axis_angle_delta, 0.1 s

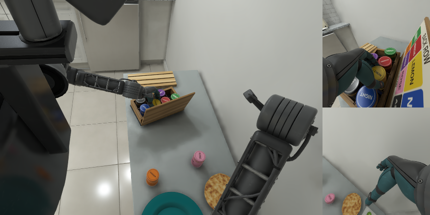R 630 -19 484, 5 9 -99, 97 25 7, 96, tips 15 -12 123, 21 106 124, 4 106 125, -13 107 122. L 401 438 96, 35 -16 -92, -44 -90 -2, 47, tips 15 -11 124, 24 -73 126, 6 -74 125, -11 -43 56. Base. Camera 254 -237 943, 16 60 -79, 98 -15 8

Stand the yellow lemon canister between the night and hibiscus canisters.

right position: 0.0 0.0 0.0
left position: 0.0 0.0 -1.2; gripper: 3.3; thumb: 0.1 -1.6 -0.2; index: -0.2 0.7 -0.1; middle: 0.0 0.8 -0.2; ring: 0.0 0.0 0.0
base: 0.0 0.0 0.0
